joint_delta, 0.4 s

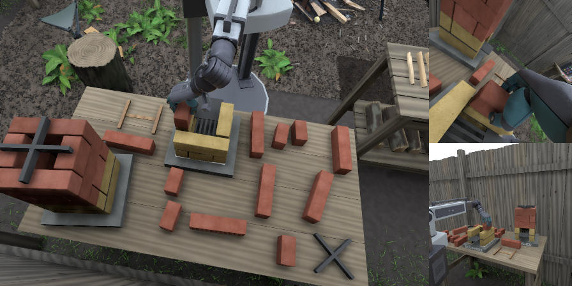R joints 23 91 53 -36 -90 87, 515 -314 229, -1 2 -100, -34 -94 -1, 45, tips 15 16 122, 21 76 123, 4 76 123, -13 76 119, -28 77 107. Torso joints 619. Base. Camera 1018 -331 990, -42 12 -90, 19 98 4

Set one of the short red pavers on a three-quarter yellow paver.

R503495500507506500485t500526493i500487498m500492498r500497500l501499500 B500500500
